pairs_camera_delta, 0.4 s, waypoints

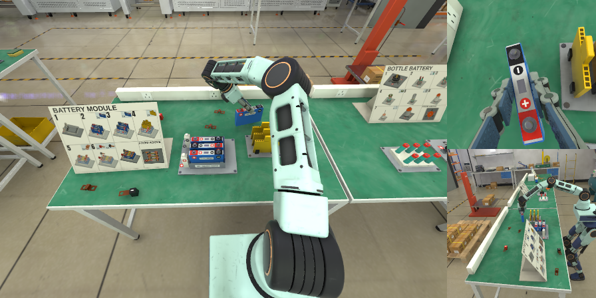R 129 -211 867, 62 32 72, 29 76 -59, 26. Base. Camera 1487, 0 -62 -78

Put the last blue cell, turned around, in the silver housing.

position x=-32 y=+4 z=-29 rotation rx=-0.5 ry=-15.9 rz=-20.3 grip=-10 | base forward=+0 left=+0 turn_left=+0.0
